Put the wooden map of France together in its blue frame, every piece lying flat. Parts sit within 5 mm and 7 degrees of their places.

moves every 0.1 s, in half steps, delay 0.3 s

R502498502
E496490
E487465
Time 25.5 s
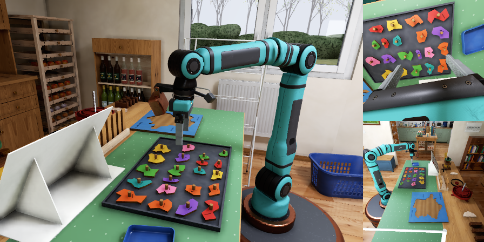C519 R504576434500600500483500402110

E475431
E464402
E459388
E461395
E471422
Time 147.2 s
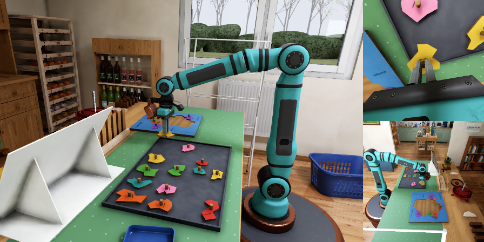C519 R484612533500600499468499405010

R524498633502496499500
R526498632502494499500
R525500633502494499500
R526500632
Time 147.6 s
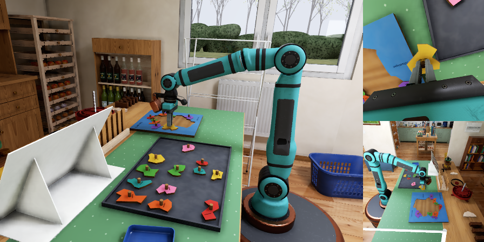C519 R488611556499600499470499405010

R524498633502496499500
R523498631502496499500
R522498631502494499500
R523500630
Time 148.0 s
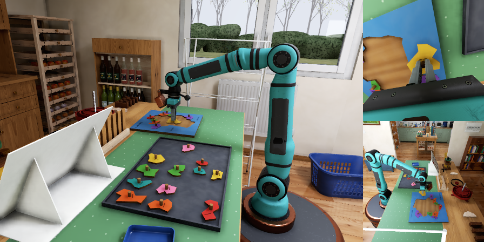C519 R492612579500600499473499404010

R525498632502496499500
R526498632502496500500
R523500624502494500500
R521502610
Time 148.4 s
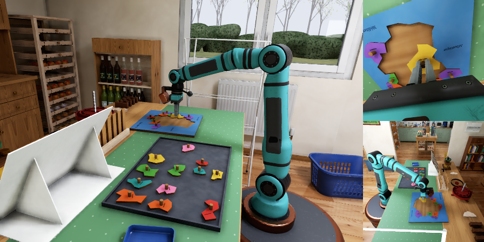C519 R496612602500600499475499403010

R517508590502496500500
R514510569
R508514545502496500500
R506516527
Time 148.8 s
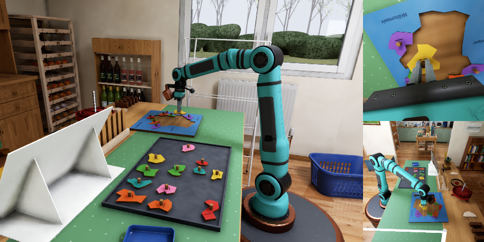C519 R500612623500600499478499402010

R503516512
R503514504
R502508498
R502504498
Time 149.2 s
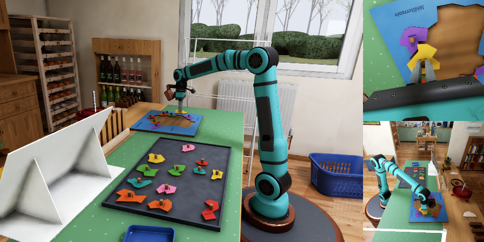C519 R501615632500600500480500402010

hold
hold
hold
hold
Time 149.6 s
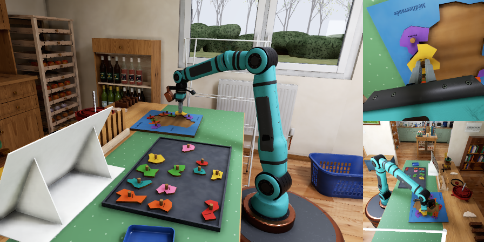C519 R501617632500600500480500402010

hold
R501496496
R501494496
hold
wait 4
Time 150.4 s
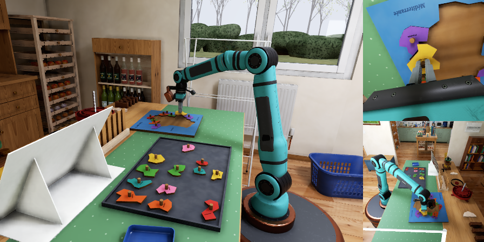C519 R501617632500600500480500402010

hold
R502506498500502500500
R503516495
R503522495
R501520496
R502516498
R502512498
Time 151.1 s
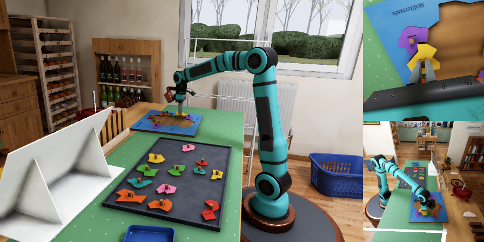C519 R501619631500600500479500402010

R502510498
R502508498
R502508498
R502506500
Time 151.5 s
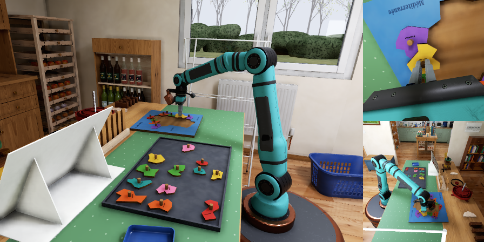C519 R501622631500600500479500402010

hold
R502500500
hold
R502498498
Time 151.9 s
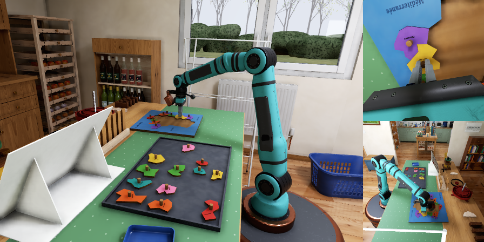C519 R501624631500600500479500402010

hold
hold
R502498498500500500514
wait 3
R502494498
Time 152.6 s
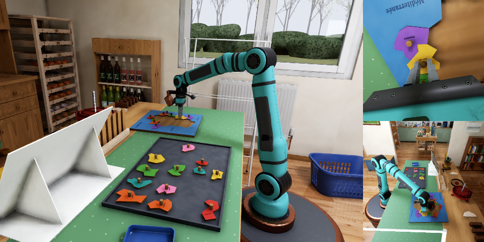C519 R501624631500600500479500402024

R502488498
R502476498
R501462494
R503452483500504500500
R505450464500506500500
